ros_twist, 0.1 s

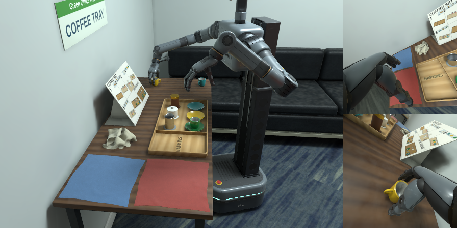R 490 -481 40, 0 0 -100, 57 82 0, 84, tips 16 -4 124, 28 97 125, 6 97 125, -13 40 67. L 416 441 381, 0 0 -100, -100 0 0, 96, tips 17 13 122, 29 -106 123, 6 -107 125, -18 -107 121. Base. Camera 759 1527 868, -17 -86 -49, -98 20 -2

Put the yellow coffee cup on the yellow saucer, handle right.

right_twist: {linear: {x: 0.000, y: 0.000, z: 0.000}, angular: {x: 0.00, y: 0.00, z: 0.00}}
right_gripper: {position: 0.075}
right_thumb: {thumb_x: 0.005, thumb_y: 0.025, thumb_z: 0.000}
right_index: {index_x: -0.002, index_y: -0.026, index_z: 0.000}
right_middle: {middle_x: 0.000, middle_y: -0.026, middle_z: 0.000}
right_ring: {ring_x: 0.000, ring_y: 0.000, ring_z: 0.000}
left_twist: {linear: {x: 0.000, y: 0.000, z: 0.000}, angular: {x: 0.00, y: 0.00, z: 0.00}}
left_gripper: {position: 0.096}
left_thumb: {thumb_x: 0.000, thumb_y: 0.000, thumb_z: 0.000}
left_index: {index_x: 0.000, index_y: 0.000, index_z: 0.000}
left_middle: {middle_x: 0.000, middle_y: 0.000, middle_z: 0.000}
left_ring: {ring_x: 0.000, ring_y: 0.000, ring_z: 0.000}
cmd_vel: {linear: {x: 0.000, y: 0.000}, angular: {z: 0.00}}
